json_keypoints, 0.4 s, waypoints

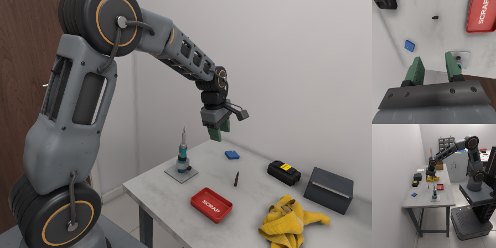R 530 -103 1023, 25 -18 -95, -96 10 -27, 45. Base. Camera -60 -319 1317, 79 47 -40, 53 -84 7
{"arm": {"points": [499.8, -82.1, 1137.5, 561.6, -106.4, 1032.3, 499.1, -99.9, 1014.4]}, "base": [0.0, 0.0, 0.000]}

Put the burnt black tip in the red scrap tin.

{"arm": {"points": [494.6, -116.9, 1046.2, 568.1, -141.1, 948.9, 515.0, -178.1, 939.9]}}
